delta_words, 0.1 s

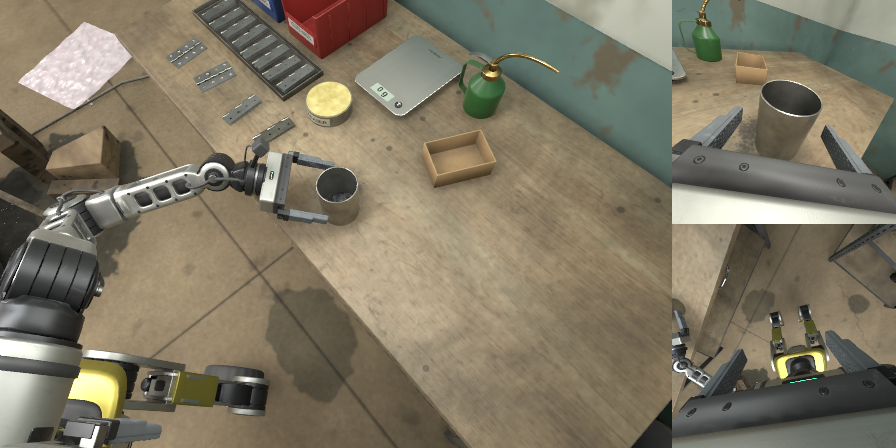R -196 363 -73, 0 100 0, -9 0 -100, 110. L -78 689 397, 96 28 -9, -10 0 -100, 110. Camera 1606, -7 90 43, 100 8 0

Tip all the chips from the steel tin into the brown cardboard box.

R right 0 L right 22 down 10 near 2 tipaway 0
